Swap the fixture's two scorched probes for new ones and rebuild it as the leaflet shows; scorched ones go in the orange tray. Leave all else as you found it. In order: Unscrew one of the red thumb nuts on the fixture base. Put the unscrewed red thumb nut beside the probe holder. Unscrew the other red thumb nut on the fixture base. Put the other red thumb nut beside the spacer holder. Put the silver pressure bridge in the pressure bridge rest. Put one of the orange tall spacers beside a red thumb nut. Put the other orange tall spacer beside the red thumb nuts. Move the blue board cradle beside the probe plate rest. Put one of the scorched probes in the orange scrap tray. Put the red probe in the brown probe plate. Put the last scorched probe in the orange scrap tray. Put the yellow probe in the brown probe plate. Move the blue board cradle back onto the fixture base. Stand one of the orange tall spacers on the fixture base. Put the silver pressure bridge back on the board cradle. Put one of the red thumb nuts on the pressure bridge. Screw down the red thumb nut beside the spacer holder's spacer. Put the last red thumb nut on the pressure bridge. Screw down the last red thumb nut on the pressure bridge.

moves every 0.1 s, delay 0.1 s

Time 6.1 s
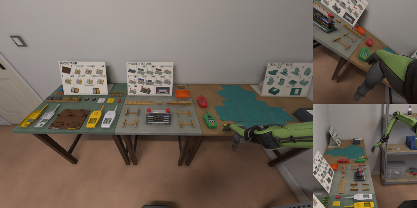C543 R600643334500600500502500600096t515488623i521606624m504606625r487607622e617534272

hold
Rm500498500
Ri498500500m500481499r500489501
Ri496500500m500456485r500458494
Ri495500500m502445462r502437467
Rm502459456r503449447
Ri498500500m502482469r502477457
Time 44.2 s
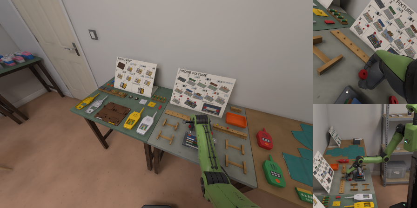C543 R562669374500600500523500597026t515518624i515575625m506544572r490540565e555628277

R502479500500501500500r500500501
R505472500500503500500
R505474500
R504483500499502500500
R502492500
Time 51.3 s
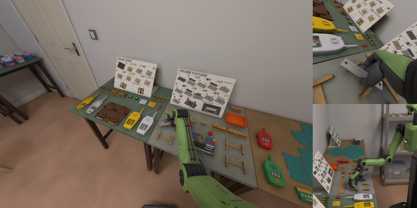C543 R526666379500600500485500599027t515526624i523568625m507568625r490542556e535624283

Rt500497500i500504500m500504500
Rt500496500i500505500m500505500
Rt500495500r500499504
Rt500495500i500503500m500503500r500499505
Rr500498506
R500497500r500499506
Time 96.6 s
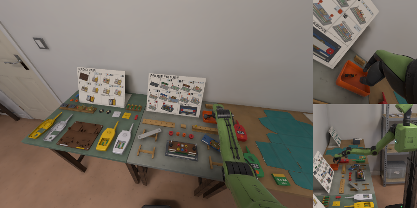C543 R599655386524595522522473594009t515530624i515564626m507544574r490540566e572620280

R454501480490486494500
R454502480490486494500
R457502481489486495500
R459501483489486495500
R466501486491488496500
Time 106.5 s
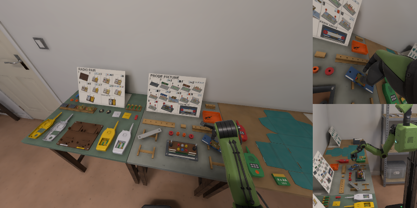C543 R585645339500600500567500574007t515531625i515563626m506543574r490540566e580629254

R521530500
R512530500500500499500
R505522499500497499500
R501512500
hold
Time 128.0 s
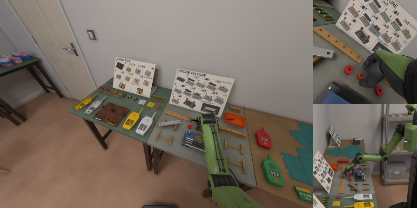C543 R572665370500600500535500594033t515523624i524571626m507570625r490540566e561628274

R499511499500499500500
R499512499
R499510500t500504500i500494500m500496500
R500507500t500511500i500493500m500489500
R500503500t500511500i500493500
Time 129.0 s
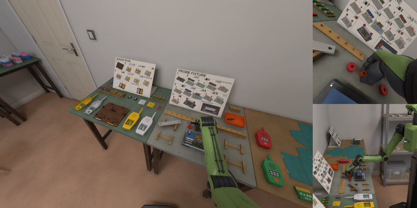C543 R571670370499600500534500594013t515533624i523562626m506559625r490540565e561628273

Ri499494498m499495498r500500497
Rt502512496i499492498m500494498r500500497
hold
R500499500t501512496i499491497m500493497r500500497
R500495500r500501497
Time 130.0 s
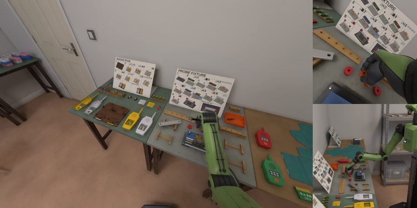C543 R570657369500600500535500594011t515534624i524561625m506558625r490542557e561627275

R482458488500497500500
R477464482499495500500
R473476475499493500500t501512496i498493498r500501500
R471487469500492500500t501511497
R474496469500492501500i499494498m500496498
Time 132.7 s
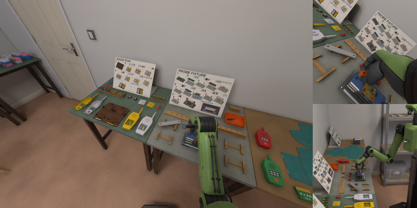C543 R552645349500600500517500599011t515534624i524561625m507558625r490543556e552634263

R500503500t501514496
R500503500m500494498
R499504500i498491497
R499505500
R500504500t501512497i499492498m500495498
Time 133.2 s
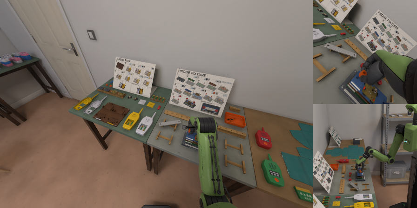C543 R552647349500600500517500599011t515534624i523561626m507558625r490543556e552635262

R500503500t501510497i499493498m499496498
R500503500t501509497i499494498
Rt501507498i499495498m500498499
Rt501506498
Rt501509498r500499501
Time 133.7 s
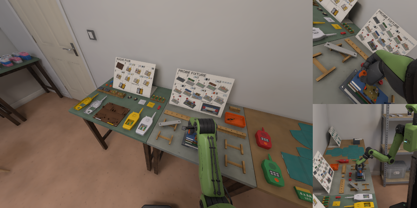C543 R552648349500600500517500599012t515533624i524561626m506558625r490543556e552635261

Rt501512496i499493498m500496498
R500501500t501515496i499492498m499495498
R500504500500499500500t501514496r500501499
R499508500t501513496
R499511500501499500500t501511496
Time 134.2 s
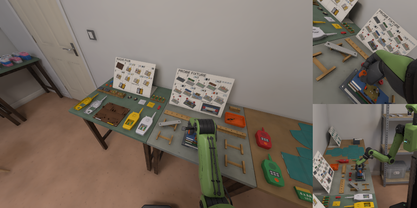C543 R552650349500600500516500599011t515534624i524561626m506558625r490543556e552635260

R500512500t501508498i498494498m500496499
R500509500t501507498i498495498m501497499
R500506500t501505499i499496499m500498499
R500504500t500502500i500499500m500499500
R500502500t500500499i501501500m499501500
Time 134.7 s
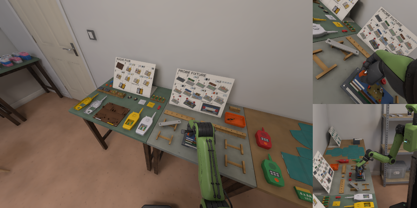C543 R552654349500600501516499599013t515533625i524561626m506558625r490543556e551636258

Rt500499500i500502500m500502500
Rt500497500i500503500m500504500
Rt500496500i500504500m500505500
Rt500492500i500508500m500510500r500498504
Ri500506500r500497506
Rr500497507
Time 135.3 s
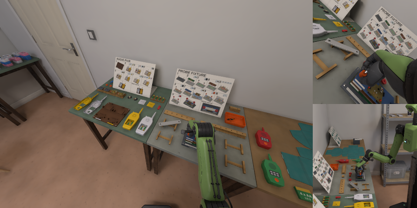C543 R552655349500600501516499599027t515526624i524569626m506567625r490542558e551636258

Rr500499506
R500499500r500500504
R500495500
R500488500r500500501
R500480500499501500500r500500501
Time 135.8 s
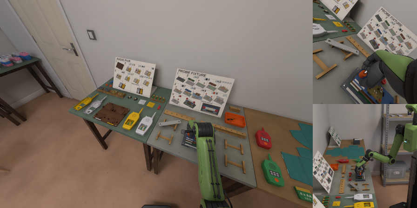C543 R552653349500600501516499599033t514523624i524571626m506570625r490540565e552636259

R501475501
R506479505500503500500
R513488509500506500500
R524496514499510500500
R533501519500512500500
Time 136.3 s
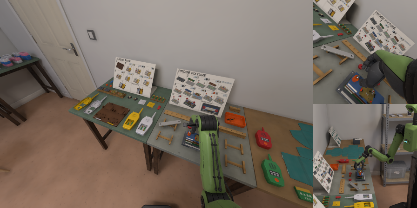C543 R556644352500600500523500597033t514523624i524571626m506571625r490540566e556632266

R538506523500513500500
R540512523500513500500
R537521520500511500500
R531530515501508500500
R523535510
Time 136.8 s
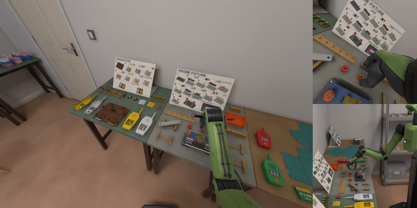C543 R575651363499600499544501590033t514523624i524571626m506571625r490540566e566627272

R515534505501501499500
R508525502
R503516500
R500508499
R500503499500500500500
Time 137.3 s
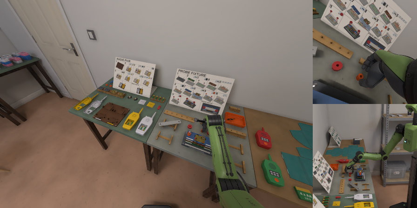C543 R581665366500600500546500589033t514523624i524571626m506571625r490540566e567628271

R500500500
hold
hold
hold
R500505500500499500500
R500510500
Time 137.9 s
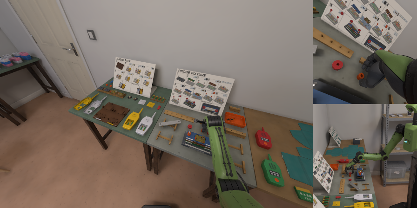C543 R581666366500600500545500589033t514523624i524571626m506571625r490540566e567628271

R499512500500499500500
R499510500t501504500i500494500m500496500
R500507500t501511500i500493500m500489500
R500503500i500493499
R500501500t500504500i499493500m500494500
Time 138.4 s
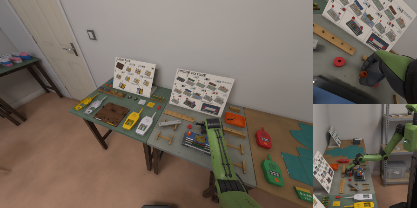C543 R581670366500600500544500590017t515531625i524564626m506562626r490540566e566628270

Ri499498500
Rt500504498i499497499m500498498r500500499
Rt501511497i499496498m500496498r500500497
Rt500507498
Rt500507498i500495499r500500497
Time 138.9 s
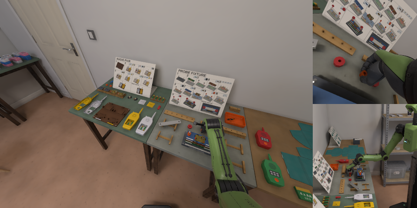C543 R581670366500600500544500590012t516533624i523561625m506560625r490540564e566628270

Rt500507498m500496499r500500497
Rt500508498
R500499500t501509498i499495498m500495498r500500497
R500495500i499495498
R500489500t501510497m500494497r500501497
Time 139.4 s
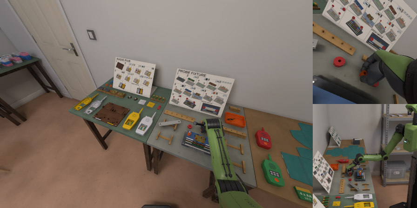C543 R581669366500600500544500590011t515534624i524560625m506559625r490540560e566628270

R500478500500502500500i499495499m500494498r500501497
R500469499500503500500
R502461494500504500500t500511497r500501498
R504457486500506500500i499494498
R505459477500509500500m500493497r500502499
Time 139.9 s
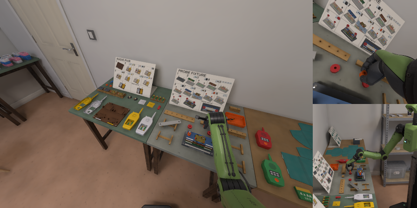C543 R582652363500600501550499586011t516534624i524560625m506559625r490542556e569627271

R506465469499510500500t501512496
R504477462499510500500t501511496i499495498
R501488457500510501500t501510497m499494498
R498496458500509501500i498495498
R497501464500506501500t501512496i498494498m499494497
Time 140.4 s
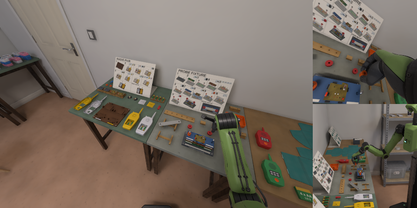C543 R583641343499600502565499576011t516533624i524560625m506559625r490544555e577629259

R498506476t501513496m500494497
R498509487
hold
R499502499
hold
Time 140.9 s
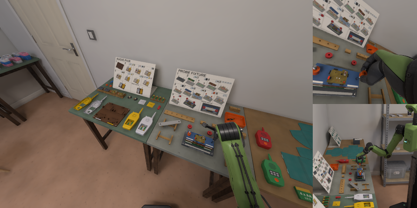C543 R582643336499600501567500574011t516534624i524560625m506559625r490544555e579630252

hold
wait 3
R500500501499498499500
R501500501499497498500
hold
R500501500
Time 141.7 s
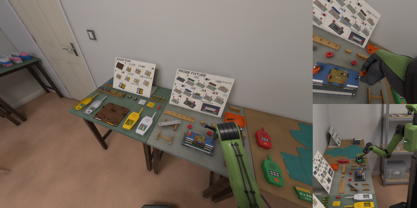C543 R583643336501600500565499576011t516534624i524560625m506559625r490544555e579630252

hold
R499502500
R499503500
R500504500500499500500
R500503500
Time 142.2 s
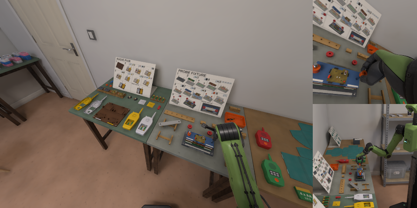C543 R582645336500600500564499577011t516534624i524560625m506559625r490544555e578630252

R500502500
R500502500
hold
hold
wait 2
R500502500
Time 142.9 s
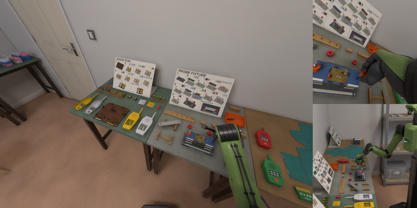C543 R582645336500600500564499577011t516534624i524560625m506559625r490544555e578630251

R500504500500499500500
R499504500t500513496
R499504500500499500500
R500504500
R500504500
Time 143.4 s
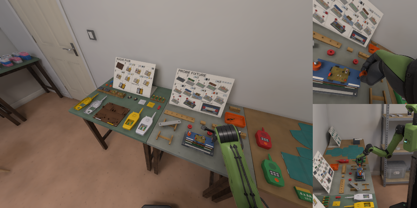C543 R582647336501600500563499578011t515534624i524560625m506559625r490544555e578631250

R500503499500499500500
hold
R500503500500500500500
hold
hold
R500501500
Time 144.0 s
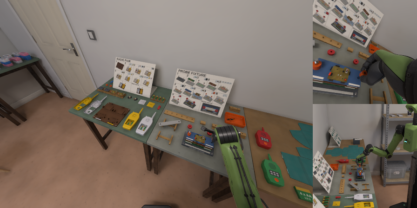C543 R582648336501600501562499578011t515534624i524560625m506559625r490544555e578631250

R500500499500501500500
R500498499
R500497499501501500500
hold
R499499500500500500500
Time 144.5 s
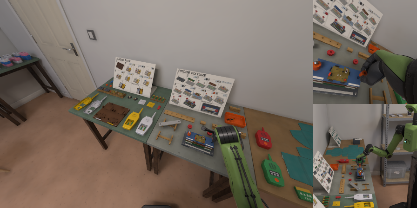C543 R582647336501600502563498577011t515534624i524560625m506559625r490544555e578630249

hold
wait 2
Rm500493496
hold
hold
R500501500
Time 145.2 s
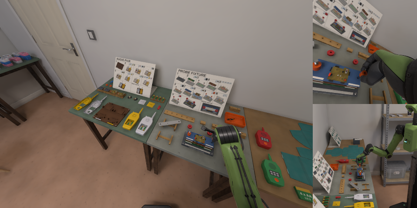C543 R582647336500600502563498578011t515534624i524560625m506559625r490544555e578631249

R500503500
R500504500500499500500
R500503501
R500503500
hold
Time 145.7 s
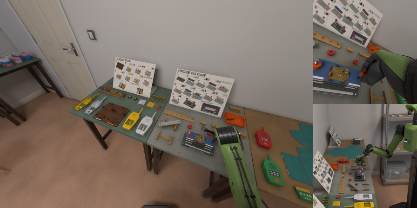C543 R582648336501600502563498578011t515534624i524560625m506559624r490544555e578631249

hold
hold
R500504500500499500500
R500508500
R500511500500499500500
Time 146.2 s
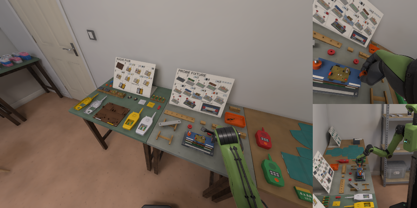C543 R582650336501600502562498579011t515534624i524560625m506559624r490544555e578631248

R500512500500499500500
R499510500500499500500
R499506500500499500500t500510497i499496499m500495498
R500503500t500503499i500499499m500498499
Rt500499500i500501500m500501500
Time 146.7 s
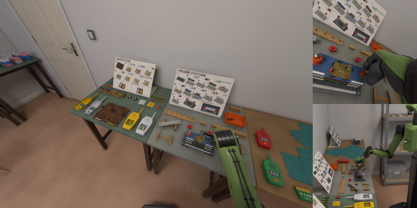C543 R582654336500600502560499580011t515534624i524560625m506559625r490544555e577632246

Rt500498500i500502500m500502500
R499500500t500497500i500503500m500503500
Rt500496500i500504500m500504500
Rt500492500i500508500m500508500r500498504
R500500500i500506500r500497506
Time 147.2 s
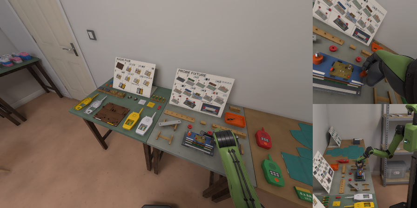C543 R582655336500600502560499580020t515529624i524565625m506564625r490544556e577632246

Ri500504500r500498507
R500499500r500499506
R500494500500501500500r500499504
R500486501500502500500r500499503
R499477501499504500500m500501500
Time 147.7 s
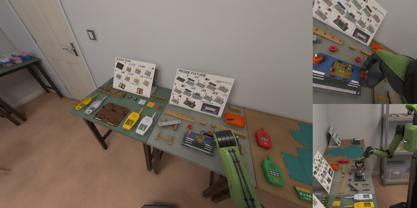C543 R582653336500600502561499579031t515524624i524570625m506570625r490540565e578631247

R497472502498503500500t500495500i500505500m500505500r500500501
R490478508499497500500m500506500
R482488514499491500500
R474495520500486500500i500502500
R469498524500483500500
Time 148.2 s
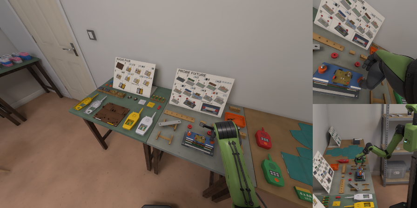C543 R577642340500600500556500583041t515519624i524575625m506575625r490540566e572631258

R466500527500481500500
R464500528500481500500
R462500529500482500500
R460500530501482500500
R458502531501482500500
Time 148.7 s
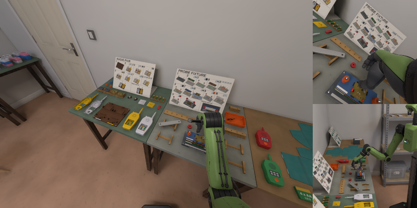C543 R558642355500600499525501597042t515519624i524575625m506576625r490540566e554631270

R456504531500482500500
R455505531500483500500
R455506531501484500500
R458511529501486500500
R463516525501489500500
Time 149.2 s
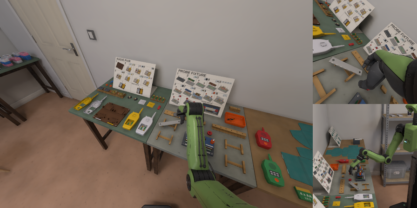C543 R534645372500600500492500600042t515519624i524575625m506576625r490540566e538625282

R474525517500493500500
R485530509500497500500
R494527503
R498519500
R499510500
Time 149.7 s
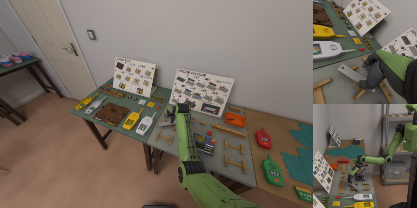C543 R525658379500600499482501598042t515519624i524575625m506576625r490540566e534623284

R500503500
hold
hold
R500500499500500500500
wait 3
R500503500
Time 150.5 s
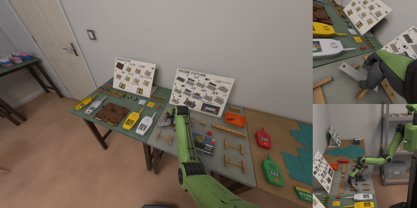C543 R524660379500600500483500598042t515519624i524575625m506576625r490540566e534623284

R500507500
R500511500
R500513500
R500511500
R500507500t500504500i500496500m500497500
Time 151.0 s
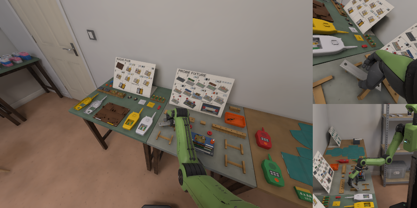C543 R524665379500600500483500598042t515519624i524575625m506576625r490540566e534624283

R500504500t500511500i500489500m500489500
Rt500501500i500498500m500498500
R500501500t501505500i499499500m500499500r500500499
Rt501508498i499497499m500498499r500500497
hold
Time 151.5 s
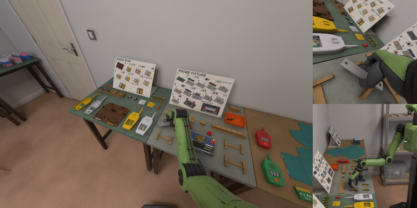C543 R524666379500600500483500599029t515527624i523569625m506570625r490540565e534624283

Rr500500497
Rt500505499r500500497
hold
Rr500500497
Rr500501497
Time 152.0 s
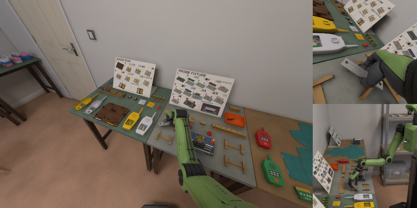C543 R524666379500600500483500599025t515529623i523568625m506569624r490540560e534624283

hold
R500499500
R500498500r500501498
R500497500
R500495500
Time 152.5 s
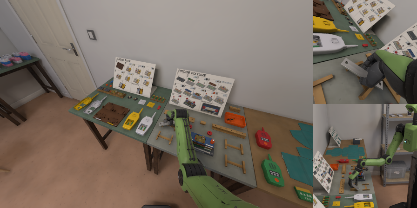C543 R524666378500600500483500599025t515529623i523568625m506569624r490542557e534624283

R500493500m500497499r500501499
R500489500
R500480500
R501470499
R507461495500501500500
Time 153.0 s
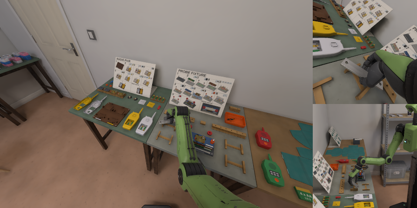C543 R525657378500600500483500598025t515528623i523568625m506568624r490543556e534623284

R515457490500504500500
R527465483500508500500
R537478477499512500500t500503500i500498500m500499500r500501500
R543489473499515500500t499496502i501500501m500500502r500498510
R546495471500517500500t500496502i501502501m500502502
